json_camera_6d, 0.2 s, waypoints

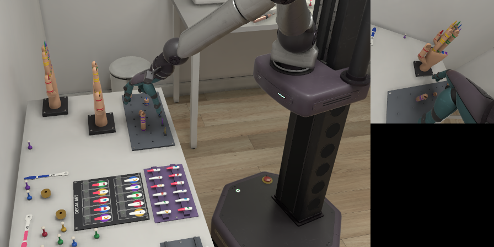R -133 -58 1384, -1 81 59, -87 -29 39, 96, tips 15 -12 123, 23 105 124, 6 106 125, -10 40 65, -22 39 59. Base. Camera 1629, 1 -81 -58
{"arm": {"position": [-0.133, -0.058, 1.384], "rotation": [-0.487, 0.510, -0.709, -0.873, -0.295, 0.388], "gripper": 0.096, "thumb": [0.015, -0.012, 0.123], "index": [0.023, 0.105, 0.124], "middle": [0.006, 0.106, 0.125], "ring": [-0.010, 0.040, 0.065], "little": [-0.022, 0.039, 0.059]}, "base": [0.000, 0.000, 0.000]}

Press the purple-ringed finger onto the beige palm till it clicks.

{"arm": {"position": [-0.132, -0.056, 1.386], "rotation": [-0.495, 0.506, -0.706, -0.868, -0.303, 0.392], "gripper": 0.096, "thumb": [0.016, -0.012, 0.123], "index": [0.024, 0.105, 0.125], "middle": [0.006, 0.107, 0.125], "ring": [-0.010, 0.040, 0.066], "little": [-0.021, 0.039, 0.059]}, "base": [0.000, 0.000, 0.000]}
